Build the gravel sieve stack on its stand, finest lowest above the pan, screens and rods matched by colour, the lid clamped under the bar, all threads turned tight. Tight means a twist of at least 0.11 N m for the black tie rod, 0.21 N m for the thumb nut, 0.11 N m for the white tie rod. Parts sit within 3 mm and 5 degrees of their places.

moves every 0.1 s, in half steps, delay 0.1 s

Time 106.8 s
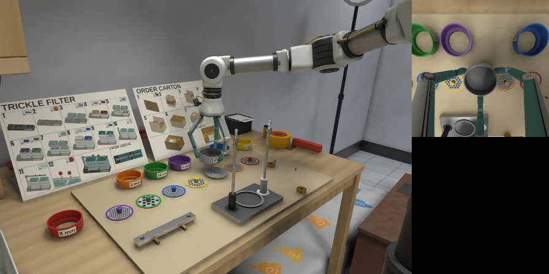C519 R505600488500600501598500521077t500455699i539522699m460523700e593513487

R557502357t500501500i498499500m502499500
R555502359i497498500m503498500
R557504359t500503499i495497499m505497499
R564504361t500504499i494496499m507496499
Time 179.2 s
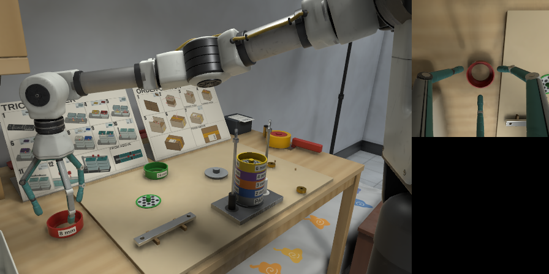C519 R412605409500600500598500521094t500447700i546527700m454526700e499516426

R502540498t500505500
R502526500t500505500i496498500m504498500
R503512497t500501500i499500500m501499500
Rt500510499i487493499m512493499
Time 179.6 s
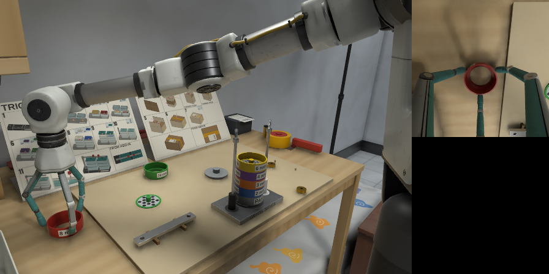C519 R412613409500600500598500521084t500452700i542524700m458524700e499518423

Rt500502500i498499500m502499500
Rt500506499i492495499m508496499
Rt500500501i499500500m501500500
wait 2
R502486498t500501500i499499500
R502466498t500501499m502499499
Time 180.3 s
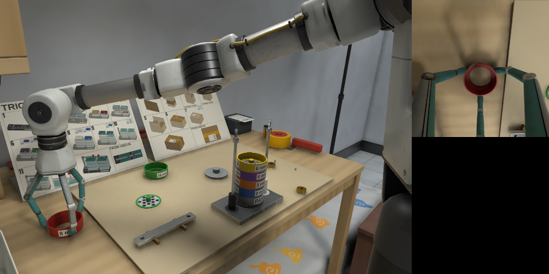C519 R412613409500600500598500521079t500454700i540523700m460523700e499519422

R513442503i498499500
R537420512
R568418528m502499500
R597428540
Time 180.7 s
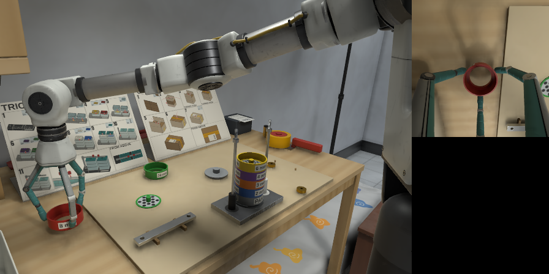C519 R414607410500600500598500521079t500454699i540523700m460523699e501517428

R617444548m503499500
R626454550t500502500i497499499
R628458552
R628458552
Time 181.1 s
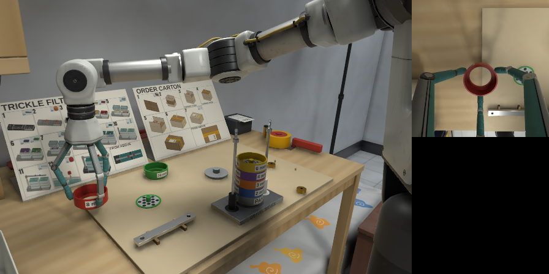C519 R430597417499600500598501521079t500454699i540523700m460523699e515516447

R628458552i497498500
R626458550i496498500
R626458552m503498500
R626460552
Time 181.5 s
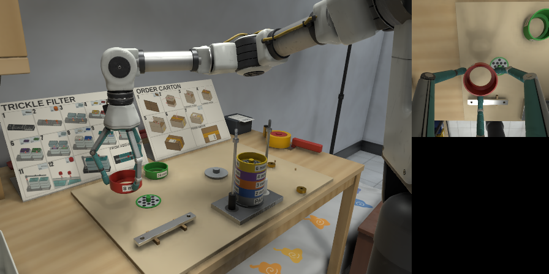C519 R450590426499600500598501521078t500455699i540523699m460523699e533513462

R626458552m504498500
R628458550
R626458552i496498500
R626458552t500502500
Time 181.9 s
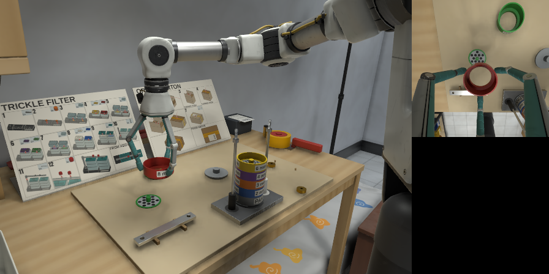C519 R470584435499600500598501521078t500455699i539523699m460523700e552507473

R626458552
R626458550
R628460550m505498500
R628460550
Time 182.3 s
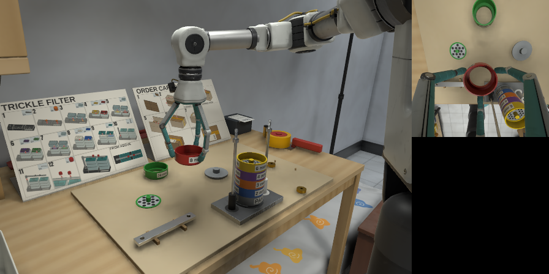C519 R491578444499600500598501521078t500455700i539523700m460523700e572497479

R629462535i495498500
R630466513t500503500
R624476477
R614488442m505498499
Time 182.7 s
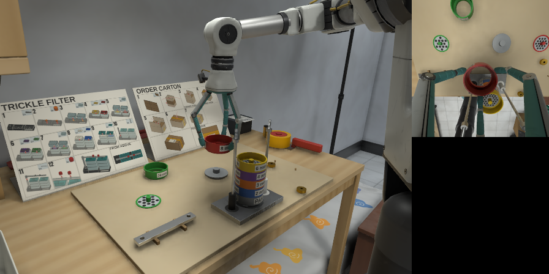C519 R511572450499600500598501521078t500455700i539523700m461523700e594482479

R594498424
R570506427i495497499
R548508447
hold
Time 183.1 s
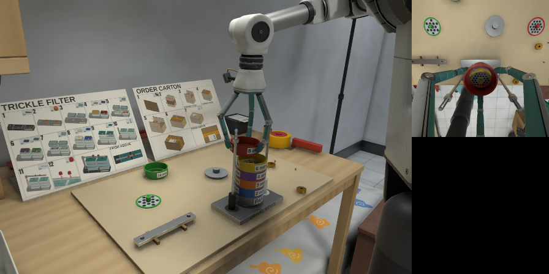C519 R527571441499600500598501521078t500455700i539523700m461523700e605473476

R511500485
hold
hold
Rt500503499i494498499
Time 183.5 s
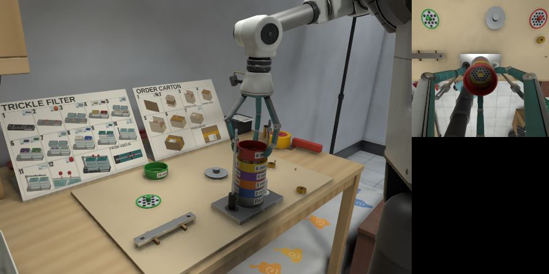C519 R530572438500600500598500521078t500455700i539522700m461523699e606472476

R502498498m506498499
R502504498
R502510498
R502514498
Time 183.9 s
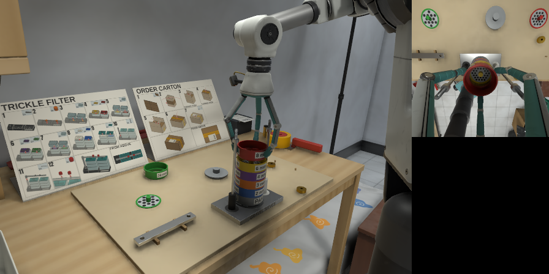C519 R531572438500600500598500521078t500455699i539523699m461523699e606472476

R502514498t500499500i497499500m503499500
R502510498t500493500i502501500m498502500
Rt500492500i503502500m497502500
Ri503503500m496503500
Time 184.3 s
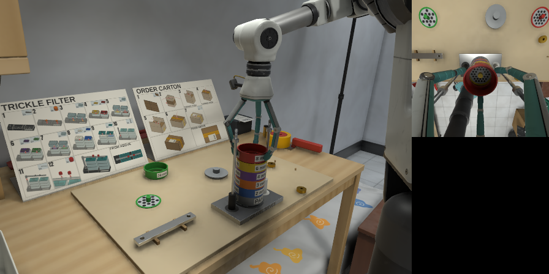C519 R531575438500600500598500521080t500453699i540523699m460523699e605473476

Ri504502500m496502500
Rm497501500
hold
Ri501501500m499500500
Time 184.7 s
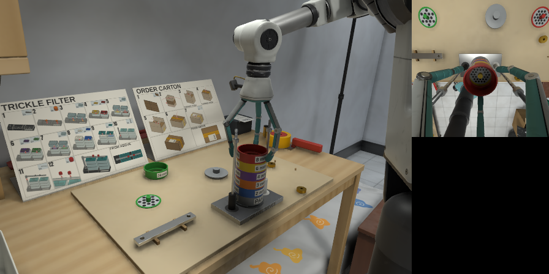C519 R531575438500600500598500521091t500447699i545526699m455526699e605473476

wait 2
R502478498
R498456500t500503500i498498500m503499500
R481440518t500509500i493496500m507496500
R460438542t500512500i490494500m510494500
R435454567t500512500i490494500m510494500
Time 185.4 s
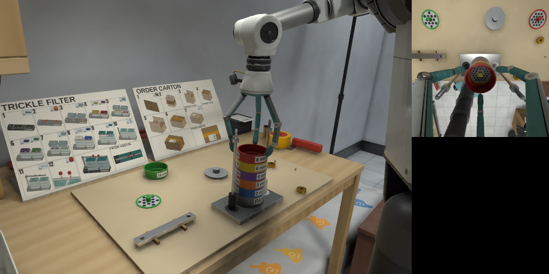C519 R530570439500600500598500521085t500451699i542524699m458525699e606472476

R419472587t500512500i490494500m510494500
R410486595t500511500i490494500m510494500
R412492595t500511500i490494500m510494500
R425494580t500511500i490494500m510494500
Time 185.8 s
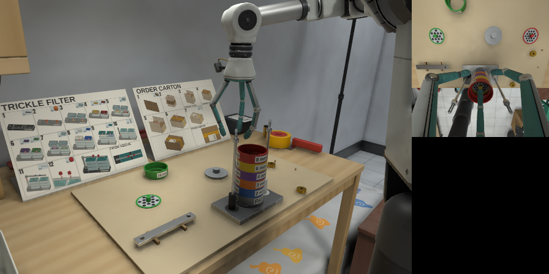C519 R519565451500600499598500521054t500467699i529517699m471517699e602475477

R444496561t500506500i495497500m505497500
R467496536t500508498i489494497m511494497
Rt500501500i498499500m501499500
Rt500502500i496498499m503498499
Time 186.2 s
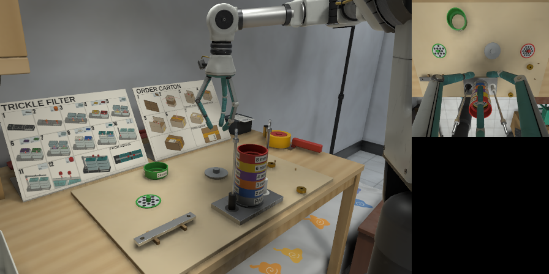C519 R508564463500600499598500521031t500478699i519511699m481511699e595481479

R500496498t500514496i483490494m517490494
Rt500500501i500500501m500500501
Rt500502500i497498500m503499500
Rt500493503i510506504m490506504 B497497496
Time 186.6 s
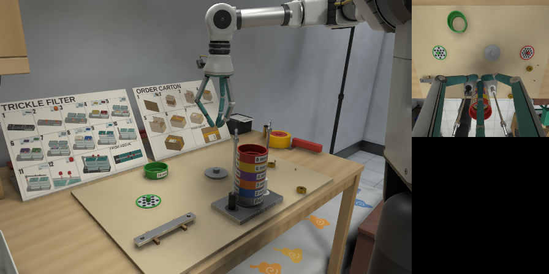C519 R507564464500600500598500521006t500488696i507504695m493504695e594481479

B490489485
B483479473
B481476470
B486482478
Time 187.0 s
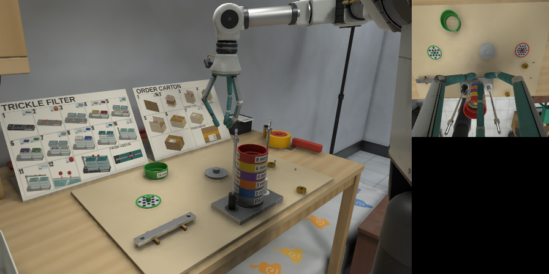C519 R516564468500600500599500517025t500481699i516509699m484509699e605481481

hold
hold
hold
hold
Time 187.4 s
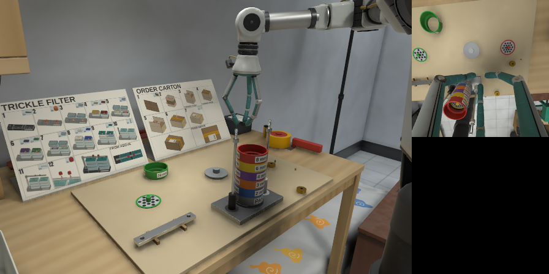C519 R528565477500600499599501513025t500481699i516510699m484510699e615481484

hold
hold
hold
hold
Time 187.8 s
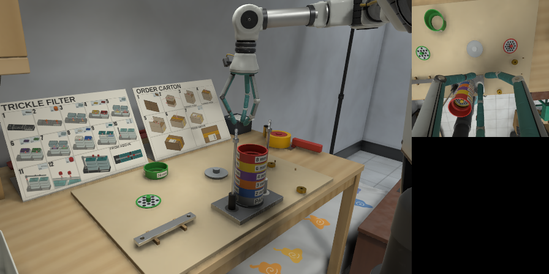C519 R526564474500600500599500513025t500481699i516510699m484510699e614481483

hold
hold
hold
hold
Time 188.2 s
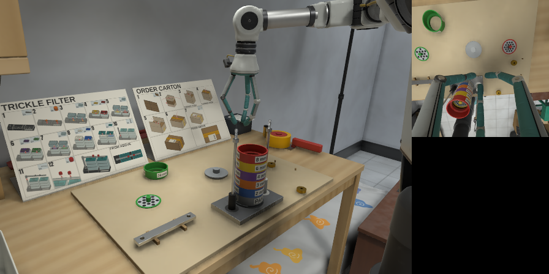C519 R527564475500600500599500513025t500481699i516510699m484510699e615481483

R506510511
R515528530500498500500
R526552556500496500500
R533570575
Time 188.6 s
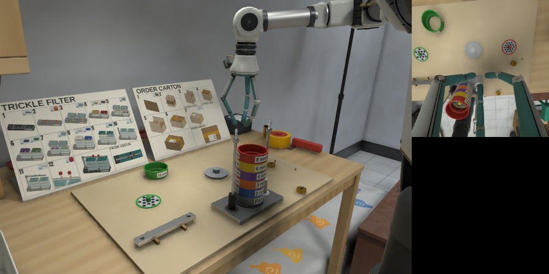C519 R527566477500600500599500513025t500481699i516510699m484510699e615481483

R538584590500494500500
R541590595
R542592599502494502500
R542592597502494502500
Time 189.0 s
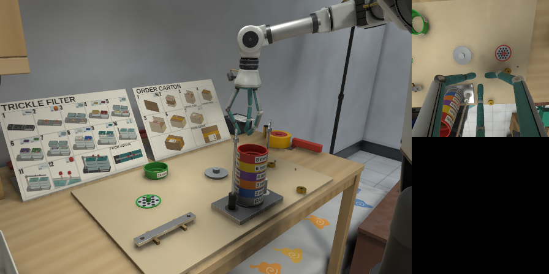C519 R532578490500600499599500516026t500481699i516510699m484510699e617480483

R544590597502494502500
R541586593502494502500
R534572579
R527556558502496500500
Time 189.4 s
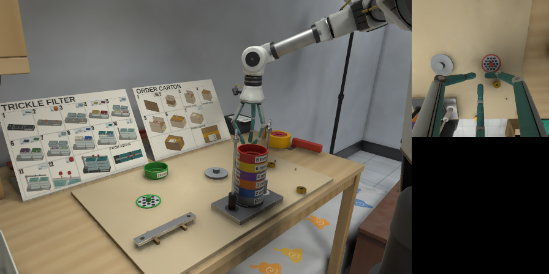C519 R539593506500600499598500519026t500481699i516510699m484510699e617482483

R516532533
hold
hold
hold
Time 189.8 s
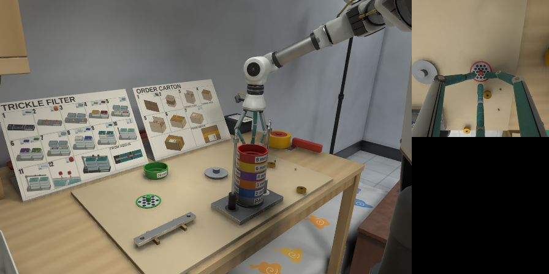C519 R543601514500600499598500521026t500481699i516510699m484510699e615485483

hold
R501510496
R500522498
R502540498
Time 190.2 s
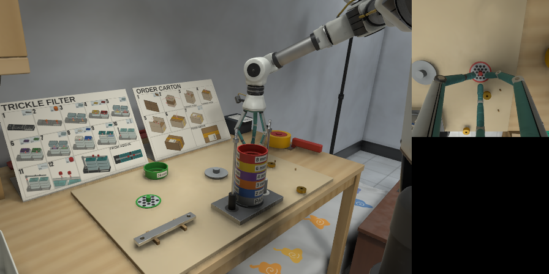C519 R543602514500600500598500521026t500481699i516510699m484510699e615485483

R500550498t500502500i498499500m502499500
R502548498t500505500i496498500m504498500
R501540496
R502524498t500505500i496498500m504498500
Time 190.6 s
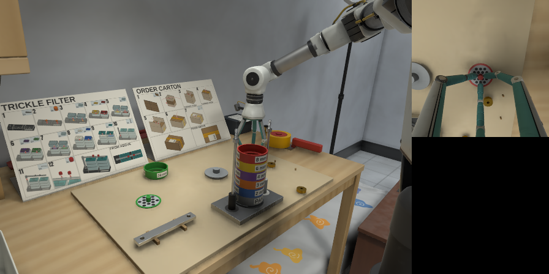C519 R542610514500600499598500521019t500484699i514508699m486508699e612489483

Rt500505500i496498500m504498500
Rt500500501i500499500m500499500
Rt500504498i495497498m505497498
R501498496t500508497i490494496m510494496
Rt500511496i486492495m513492495
hold
